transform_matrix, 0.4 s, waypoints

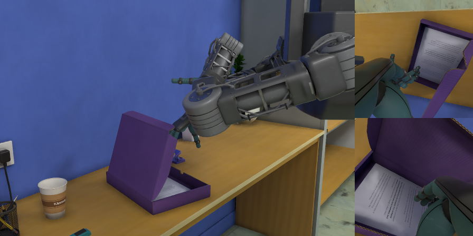R 415 -319 894, -3 -3 -100, 89 46 -4, 96, tips 15 -12 123, 21 105 124, 4 106 125, -13 107 122. L 417 -181 1124, 93 -18 -32, 37 40 84, 96, tips 15 13 123, 21 -106 124, 4 -106 126, -12 -106 122. Base. Camera 368 1159 1374, 5 -97 -24, -100 -5 -1
right matrix: -0.459 0.888 -0.034 0.415 0.888 0.458 -0.030 -0.319 -0.011 -0.044 -0.999 0.894; gripper: 0.096; thumb: 0.015 -0.012 0.123; index: 0.021 0.105 0.124; middle: 0.004 0.106 0.125; ring: -0.013 0.107 0.122
left matrix: 0.021 0.371 0.928 0.417 0.898 0.401 -0.181 -0.181 -0.440 0.837 -0.325 1.124; gripper: 0.096; thumb: 0.015 0.013 0.123; index: 0.021 -0.106 0.124; middle: 0.004 -0.106 0.126; ring: -0.012 -0.106 0.122
base: 0.000 0.000 0.000

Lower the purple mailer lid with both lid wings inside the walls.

right matrix: -0.100 0.990 -0.100 0.457 0.994 0.094 -0.059 -0.373 -0.048 -0.106 -0.993 0.953; middle: 0.004 0.106 0.126; ring: -0.012 0.107 0.122
left matrix: -0.373 0.399 0.837 0.429 0.730 0.683 0.000 -0.168 -0.572 0.611 -0.547 1.115; thumb: 0.015 0.013 0.124; index: 0.021 -0.105 0.124; ring: -0.012 -0.107 0.122
